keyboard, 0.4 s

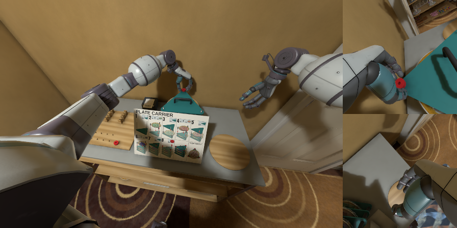R 422 418 508, -71 70 -8, 70 71 4, 44, tips 22 26 153, 30 90 154, 6 90 154. L 94 482 736, 1 100 0, -99 1 -15, 34, tips 21 -30 153, 30 -84 154, 6 -85 155. Base. Head 22 46. Camera 708, 0 72 70, 100 0 0

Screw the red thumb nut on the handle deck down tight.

R> x1 L> a8 w10 z3
